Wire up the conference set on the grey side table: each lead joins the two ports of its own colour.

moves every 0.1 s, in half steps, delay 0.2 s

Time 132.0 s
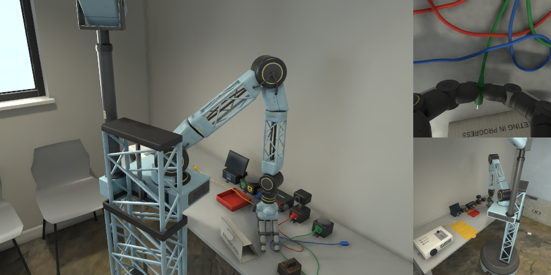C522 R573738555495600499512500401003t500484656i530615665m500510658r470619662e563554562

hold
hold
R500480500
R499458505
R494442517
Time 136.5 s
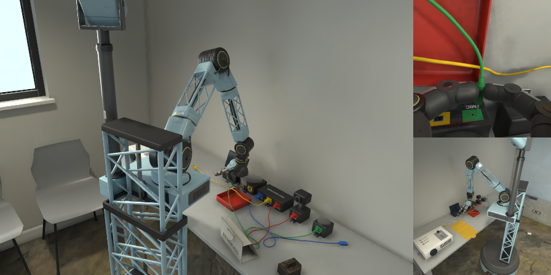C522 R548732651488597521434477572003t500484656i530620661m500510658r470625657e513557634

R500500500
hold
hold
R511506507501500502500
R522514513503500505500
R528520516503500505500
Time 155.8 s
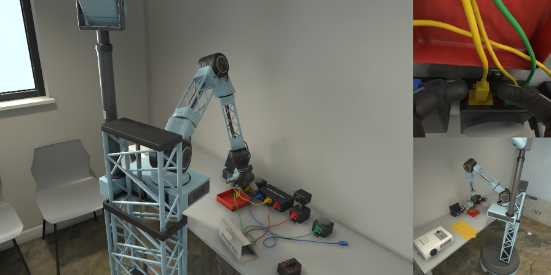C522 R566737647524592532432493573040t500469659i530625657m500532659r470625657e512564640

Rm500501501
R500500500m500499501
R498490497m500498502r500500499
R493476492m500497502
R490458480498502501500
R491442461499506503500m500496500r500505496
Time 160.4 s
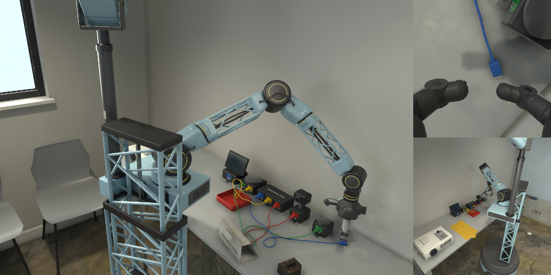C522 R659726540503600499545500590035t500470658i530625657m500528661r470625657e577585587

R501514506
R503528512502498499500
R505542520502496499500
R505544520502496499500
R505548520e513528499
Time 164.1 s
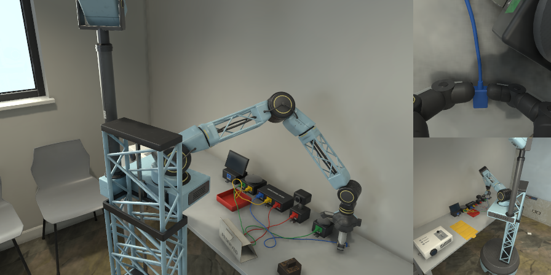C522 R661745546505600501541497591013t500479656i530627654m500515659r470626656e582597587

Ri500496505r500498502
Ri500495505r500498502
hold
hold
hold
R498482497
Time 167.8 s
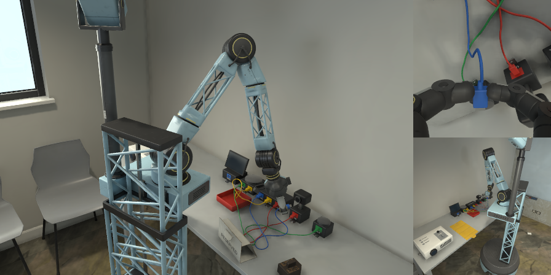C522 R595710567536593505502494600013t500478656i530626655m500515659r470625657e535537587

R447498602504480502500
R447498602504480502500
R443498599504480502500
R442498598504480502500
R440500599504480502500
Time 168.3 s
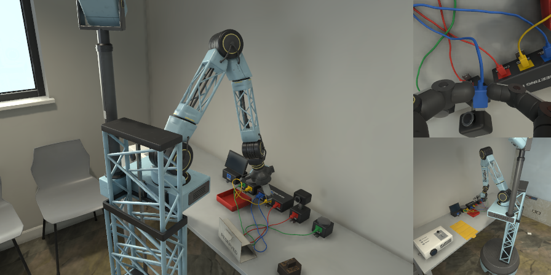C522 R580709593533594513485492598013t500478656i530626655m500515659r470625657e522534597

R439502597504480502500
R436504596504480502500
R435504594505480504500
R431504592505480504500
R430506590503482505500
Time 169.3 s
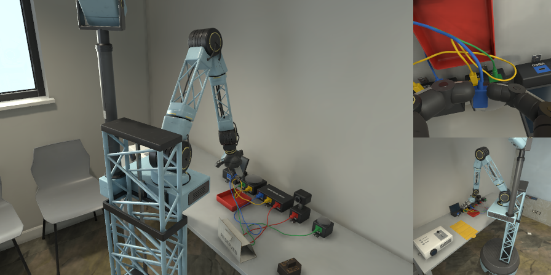C522 R546711641520595525454487588013t500478656i530626655m500515659r470625657e502534611

R451530566486488515500
R449538570484488516500
R454552572484490516500
R464564573485490514500
R483570569490492511500
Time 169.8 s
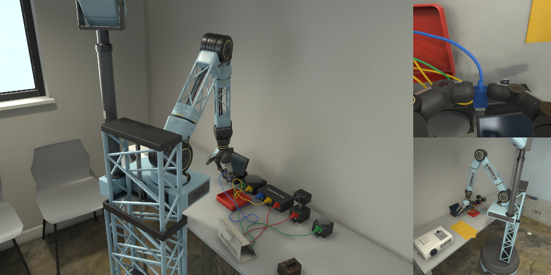C522 R532718659506599514446492584013t500478656i530626655m500515659r470625657e517540612

R502568562494494506500
R518556543
R522540529
R517520513
hold
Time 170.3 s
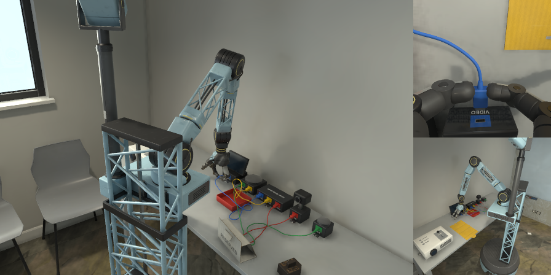C522 R528735674498600504442495581013t500479656i530626655m500515659r470625657e530559625

hold
hold
hold
R501500502
R508500505
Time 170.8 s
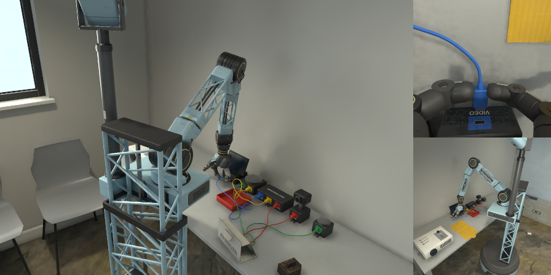C522 R530737676498600505442495581013t500479656i530626655m500515659r470625657e532562626

R515500510
R520500514
R520500514
R516500511
R511500507
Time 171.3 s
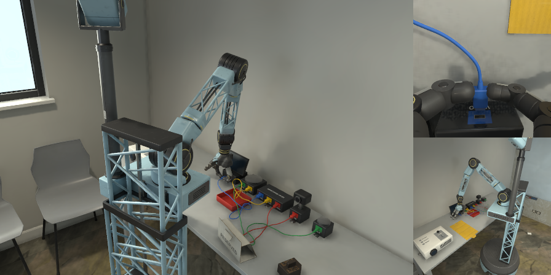C522 R533737678498600505442495581013t500479656i530626655m500515659r470625657e534563626

R509500507
R507500508
R506500506
hold
hold
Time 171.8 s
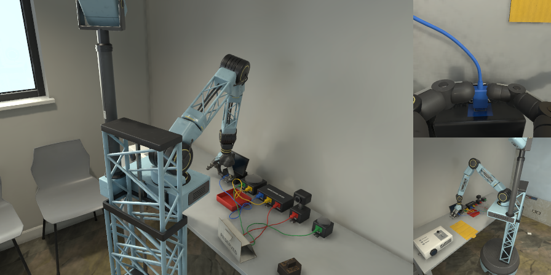C522 R536737680498600505442495581013t500478656i530626655m500515659r470625657e536564625

R508500505
R511500507
R514500512
R515500514
R517500513
R516500511
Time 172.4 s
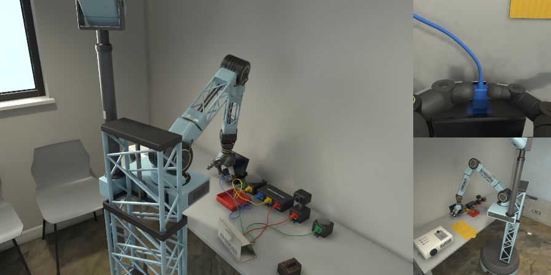C522 R537737681499600505442495581013t500478657i530626655m500515659r470625657e537565625

R516498511
hold
R509498507
R504498502
R501498502501500502500
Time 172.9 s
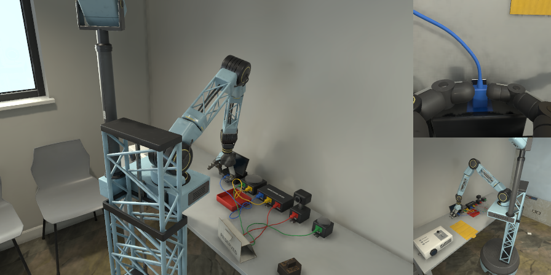C522 R537737681499600505441495581013t500478656i530626655m500515659r470625657e537565625

hold
R504498502500500500500
hold
hold
R502498499
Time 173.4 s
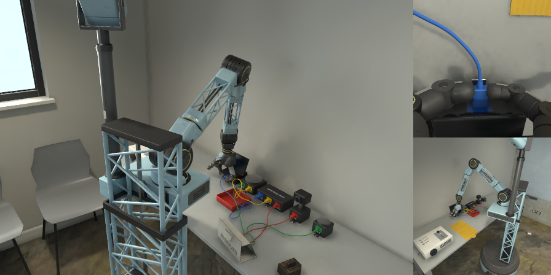C522 R537737681499600506441494581013t500478656i530626655m500515659r470625657e537565625

R498498497
hold
hold
hold
R499498498t500509495m500484491r500501499
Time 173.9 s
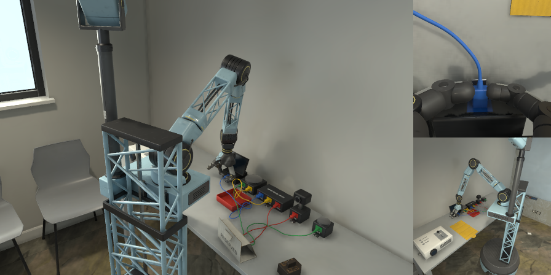C522 R537737681499600506441494581013t500479656i530626655m500515659r470625657e537565625

R500498500t500499500m500499500r500501500
R500496500m500500501
R499492498m500500499
R493480492t500500499m500500499r500501499
R481464488t500499499m500500499
R463444485504498500500t500496499m500504499
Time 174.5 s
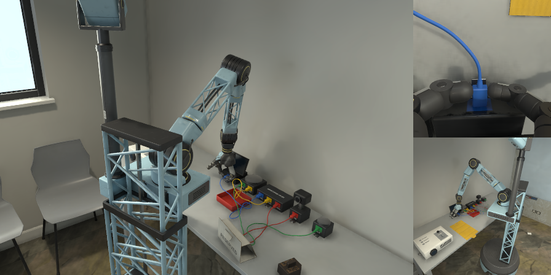C522 R537737681499600506441494581017t500476657i530626655m500517661r470623658e537564624

R448432487508494498500t500492501i500499501m500510500
R435428488513490495500t500490501m500513500
R428432492518486494500t500491502m500512501
R430442495518486494500t500495502i500499501
R437452496518488494500t500498501
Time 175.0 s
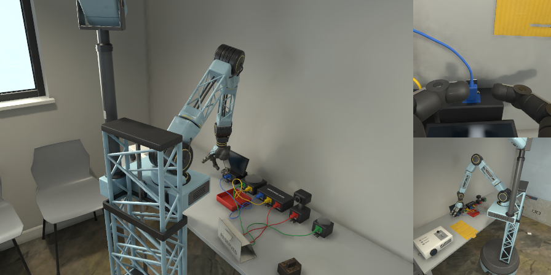C522 R527723678500599511438491578030t500471657i530626656m500524659r470623659e527550618

R444460496515490494500r500503497
R450466497513490495500
R457468498511492496500
R461472497511492496500
R458472500510492494500
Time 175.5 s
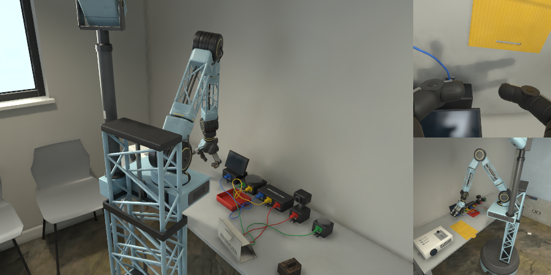C522 R511711677503596526429484569042t500466658i530625657m500531660r470623659e503537615

R451470499510492494500e415476490
R449464500510492494500e422476479
R451464496510494494500e429476475
R452468498509494495500e438480474
R458474500507496496500e449484477
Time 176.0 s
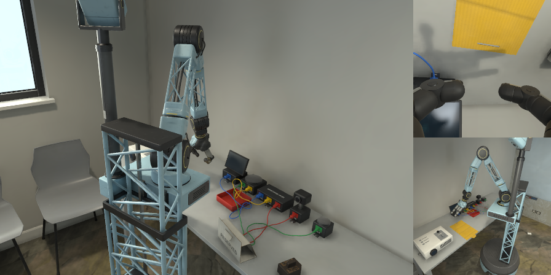C522 R500703677505593536424480562042t500466658i530625657m500531660r470622659e483530611

R477486500e470492485
R493494500e488496496
hold
hold
hold
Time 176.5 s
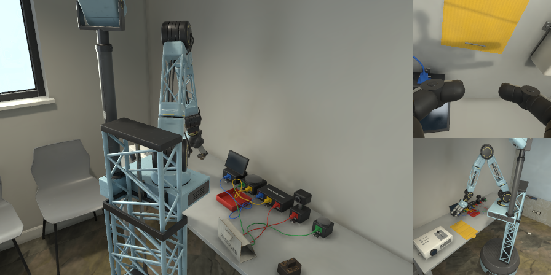C522 R492697677507591540422480559042t500466658i530625657m500531660r470622659e473527607

hold
hold
hold
hold
hold
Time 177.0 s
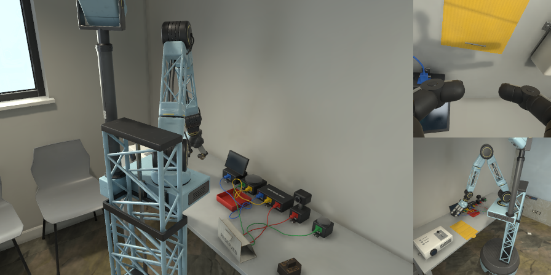C522 R492697677507591540422480559042t500466658i530625657m500531660r470622659e473527607

hold
hold
hold
hold
hold
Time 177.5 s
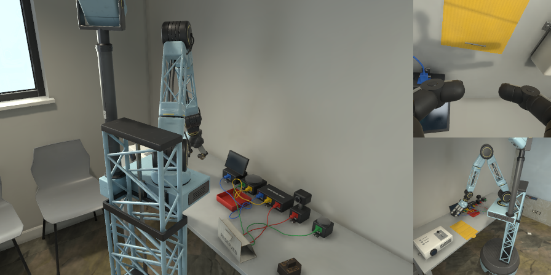C522 R492697677507591540422480559042t500466658i530625657m500531660r470622659e473527607

done
